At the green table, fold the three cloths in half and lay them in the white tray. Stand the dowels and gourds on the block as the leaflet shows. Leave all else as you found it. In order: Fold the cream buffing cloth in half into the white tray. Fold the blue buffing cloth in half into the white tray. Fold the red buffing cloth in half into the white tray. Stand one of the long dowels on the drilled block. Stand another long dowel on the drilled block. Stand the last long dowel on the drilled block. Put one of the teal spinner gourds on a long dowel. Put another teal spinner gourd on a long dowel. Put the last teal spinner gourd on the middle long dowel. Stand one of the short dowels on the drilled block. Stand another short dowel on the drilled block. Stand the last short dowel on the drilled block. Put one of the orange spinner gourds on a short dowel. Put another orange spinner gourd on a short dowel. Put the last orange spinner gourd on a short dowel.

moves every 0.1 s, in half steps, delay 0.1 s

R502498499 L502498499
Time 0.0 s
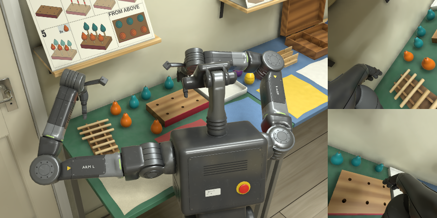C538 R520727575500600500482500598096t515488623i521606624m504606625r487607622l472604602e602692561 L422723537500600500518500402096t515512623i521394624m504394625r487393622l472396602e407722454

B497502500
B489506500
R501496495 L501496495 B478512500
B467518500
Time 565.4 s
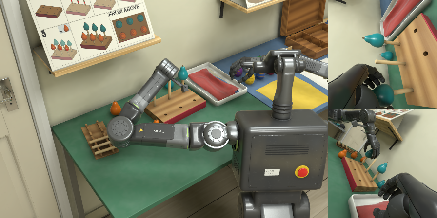C538 R583737606451587505414450508027t515526625i521567626m504568625r488568622l473569609e695716567 L491735585449584519460497408055t515489624i521419625m504418625r487418622l472414609e462720495

L504478495
L504474495
L504476495
L504474495
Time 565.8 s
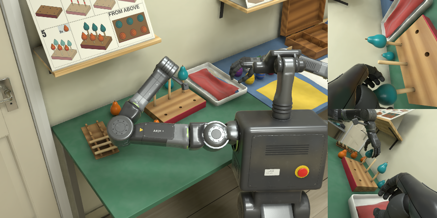C538 R583737606451587505414450508027t515526625i521567626m504568625r488568622l473569609e695716567 L491732585449584520460497408059t515490624i521416625m504416625r487416622l473413609e462719496

L504474495
L502484496
hold
hold
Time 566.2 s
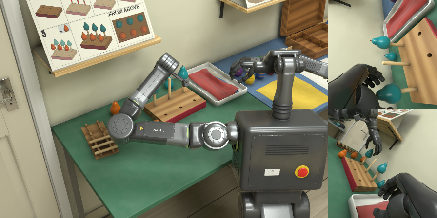C538 R583737606451587505414450508027t515526625i521567626m504568625r488568622l473569609e695716567 L491728584449584519460497408059t515490624i521416625m504416625r487416621l473413609e462717497

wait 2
R497496499503496498500t500496500i500505500m500504500r500504500l500505500 L505490497501502502500
R492496502509490495500t500490500i500510500m500510500r500510500l500510500 L508482498501504502500
R485496506513484495500t500485500i500515500m500515500r500515500l500513500 L511472496503506501500
R483498510515480494500t500484500i500516500m500516500r500516500l500513501 L513468495503508501500
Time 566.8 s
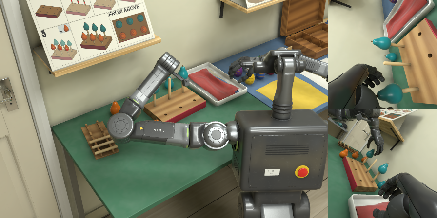C538 R582737607452587505413452504034t515522625i521572626m504571626r487572622l473574609e693716568 L492726584449583521459497409059t515490624i521416625m504416625r487416621l473413609e462717498

R481496511517478493500 L512464493503510501500
R480496509517478490500 L511466491502512503500
R482494508517478490500l500503499 L511474487502512503500
R482494508518478492500 L510484485504512502500
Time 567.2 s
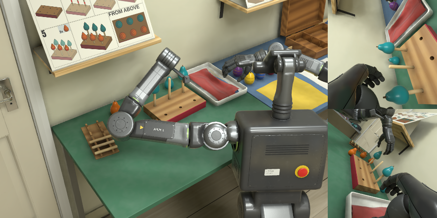C538 R578737609456589508411457486065t515507625i521587626m504587626r487588622l472587610e685717572 L494720583450583525453498412059t515490624i521416625m504416625r487416621l473413609e462715498

R481494511517478493500 L507492484504512502500
R480496509516478491500 L504498484504514502500
R480496509517478490500 L502498483502514503500
R482496508518478492500e452484509 L498498480502514503500
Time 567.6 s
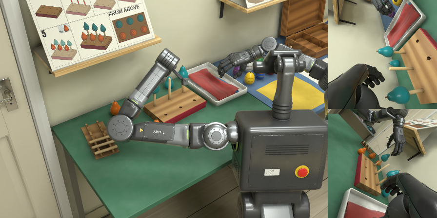C538 R574736612460591512412465467066t515506625i521588626m504587625r487588622l473588610e676717575 L495718581451581532445499416059t515490624i521416625m504416625r487416621l473413609e462717496

R482494508517478493500e451482507 L497498479504514502500
R483494510517478493500 L495500475503514501500
R483498510517478490500 L489502474501512502500
R483496510517478490500 L488502475502512503500
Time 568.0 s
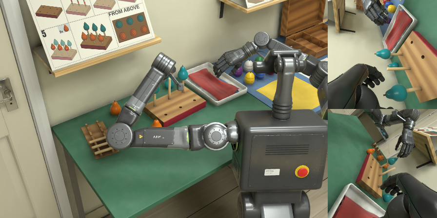C538 R569736614463591517417476449066t515506625i521588626m504587625r487588622l473588610e666713576 L494719577453579538437500422059t515490624i521416625m504416625r487416621l473413609e462722491

R480494509518478492500 L486502471502514503500
R482494508517480493500 L485502470504514502500
R487496505512484493500 L486502476503510501500
R490498503509488495500 L490500483501506502500
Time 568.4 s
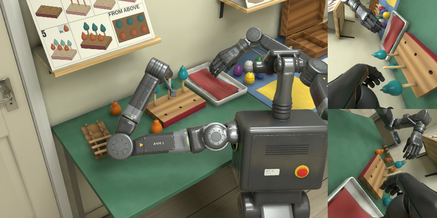C538 R565736617465591523425488435066t515506625i521588626m504587625r487588622l473588610e656711577 L491720572455578544430500429059t515490624i521416625m504416625r487416621l473413609e462729485

R497498502505494497500 L497498490
hold
hold
hold
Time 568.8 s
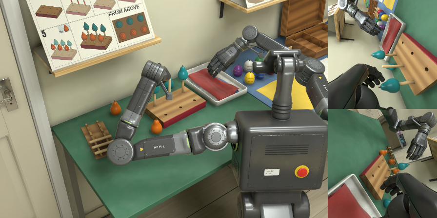C538 R564736618467591524429492430066t515506625i521588626m504587625r487588622l473588610e651710577 L490720570456577546428500431059t515490624i521416625m504416625r487416621l473413609e463731483

hold
R503498498
R506498499 L504498500 B500500501
R509498499 L506498503500502500500 B500500503
R512496500501502502500 L508496507 B500500505
R516496500 L511496507500504500500 B500500506
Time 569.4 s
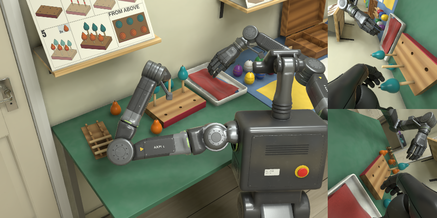C538 R564736618466591524429492430066t515506625i521588626m504587625r487588622l473588610e652710577 L490720570456577546428500431059t515490624i521416625m504416625r487416621l473413609e463731483

R519498501500504500500 L515496510 B500500507
R522498501500504500500 L517498513500504500500 B500500509
R527498503500506500500 L518498515500504500500 B501501511
R530498504500506500500 L519498517500506500500 B501501513
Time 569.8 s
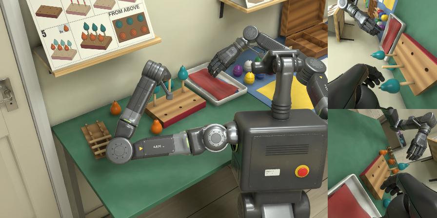C538 R564735617466591525429492430066t515506625i521588626m504587625r487588622l473588610e653710578 L490720570456578545428499431059t515490624i521416625m504416625r487416621l473413609e462729482

R531498505500506500500e528494500 L521498520502506499500 B500500514
R534498503500506500500 L524496521502506499500 B500500515
R539496503500506500500 L526496522501506502500 B500500516
R541498507500508500500 L528496525500508500500 B500500517
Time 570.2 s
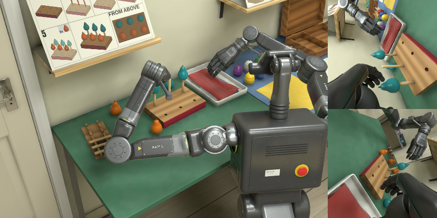C538 R564735618466591525429492430066t515506625i521588626m504587625r487588622l473588610e655710581 L490720570456577546428500431059t515490624i521416625m504416625r487416621l473413609e461726479

R541498507500508500500 L529498527500508500500 B500500518
R545496506500508500500 L532496528500510500500 B501500520
R547498505500508500500 L533498529500510500500 B501500521
R549498509500510500500 L534498531500510500500 B501500521
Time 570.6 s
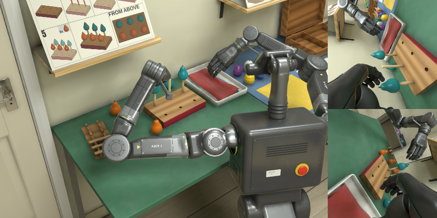C538 R564735618466591525429492430066t515506625i521588626m504587625r487588622l473588610e657711584 L490720570456578545428500431059t515490624i521416625m504416625r487416621l473413609e460721476

R551498508500510500500e545496495 L534498531501508502500 B500500522
R551496508500508500500 L535496533503510501500 B500500523
R552496507500508500500 L537496532502510499500 B500500523
R553498509500510500500 L536498535500510500500 B501500523
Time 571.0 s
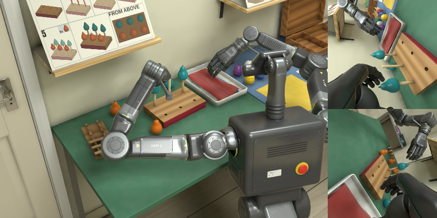C538 R564735617466591525429493430066t515506625i521588626m504587625r487588622l473588610e659711587 L490720570456577546428500431059t515490624i521416625m504416625r487416621l473413609e459716472

R554500510500510500500 L539498535500510500500 B501500524
R554498510500510500500 L537498536500510500500 B500501524
R555498508500510500500e547496489 L538496534500510500500 B500501524
R554496506500510500500 L538496534502512499500e500482539 B501500524
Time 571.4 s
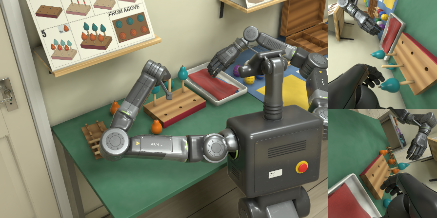C538 R564736618466591525429492430066t515506625i521588626m504587625r487588622l473588610e660712590 L489720570456578545428499431059t515490624i521416625m504416625r487416621l473413609e459710469

R553496509500510500500 L539498535502512499500 B501500524
R554502510500510500500 L537500536500510500500 B500500523
R553498509500510500500 L536496535501510502500 B500500523
R554496506500510500500 L537496532501510502500 B501500523
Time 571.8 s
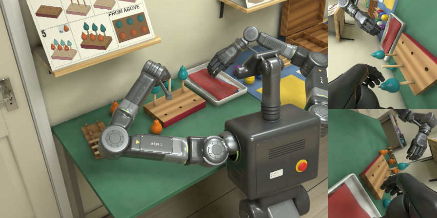C538 R564736618466591525429493430066t515506625i521588626m504587625r487588622l473588610e662712593 L489720570456578545428500431059t515490624i521416625m504416625r487416621l473413609e459705467

R551498508500510500500 L537498532500510500500 B501500523
R549500509500510500500e541498488 L535498533500510500500 B500500522
R549498509499510498500 L532498532500510500500 B500500522
R548494507500508500500 L533496529502508499500 B500500521
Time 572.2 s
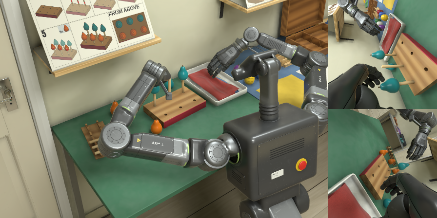C538 R564736618466591525429493430066t515506625i521588626m504587625r487588622l473588610e663713595 L490720570456578545428499431059t515490624i521416625m504416625r487416621l473413609e460701465

R543498507500508500500 L530496529502508499500 B500500520
R541500507500508500500 L528498528500508500500 B501500518
R538498506500508500500 L526498524500508500500 B501500517
R536498507500506500500 L526498524500506500500e501496534 B500501516
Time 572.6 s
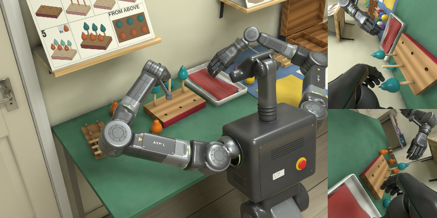C538 R564735618466591525429493430066t515506625i521588626m504587625r487588622l473588610e663713597 L489720570456578545428500431059t515490624i521416625m504416625r487416621l473413609e461697463

R534498503500506500500 L524498521501506502500e501496530 B500501515
R531496501500506500500 L522498518501506502500 B500500513
R528498505500506500500 L519498517500506500500 B500500512
R526500506500504500500 L518498515500504500500 B500500511
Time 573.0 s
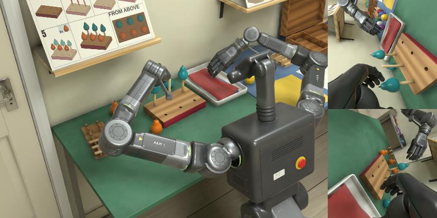C538 R564735617466591525429493430066t515506625i521588626m504587625r487588622l473588610e664714597 L490720570456577545428499431059t515490624i521416625m504416625r487416621l473413609e462696463

R520498502500504500500 L514498513502504499500 B501500510
R517496502 L512498509502504499500 B501500508
R513496502500502500500 L509498508 B500500506
R512498500500502500500 L507498505500502500500 B500500505
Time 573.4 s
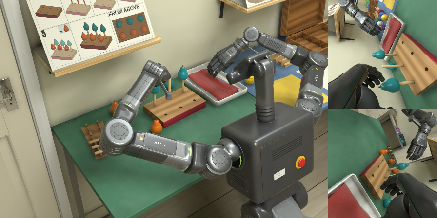C538 R564736618466591525429492430066t515506625i521588626m504587625r487588622l473588610e663715598 L489720570456577546428500431059t515490624i521416625m504416625r487416621l473413609e463695462

R508498498 L506496503 B500500503
R504498500
hold
hold
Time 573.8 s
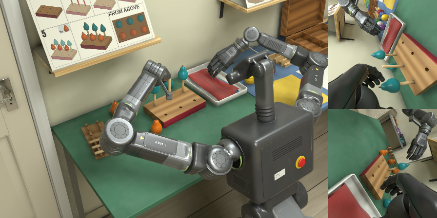C538 R564736618466591525429492430066t515506625i521588626m504587625r487588622l473588610e664715598 L490720570456577545428500431059t515490624i521416625m504416625r487416621l473413609e463694462

hold
R492498507 L497500495500502500500
R484498516 L492502493501504502500
R472498528502498499500 L485506490501506502500
R466498533501498497500 L482506489501506502500
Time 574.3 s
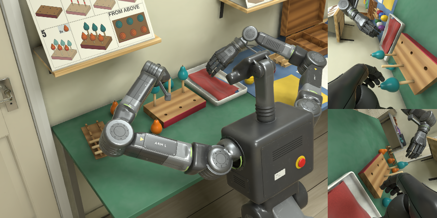C538 R562736620466591525429492430066t515506625i521588626m504587625r487588622l473588610e662715599 L489720569456577547427500432059t515490624i521416625m504416625r487416621l473413609e463695461

R463500535 L481506488501506502500
R460500535502498499500 L482508489501508502500
R459500533502498499500 L482510489501508502500
R458500531e441490511 L482510489501508502500
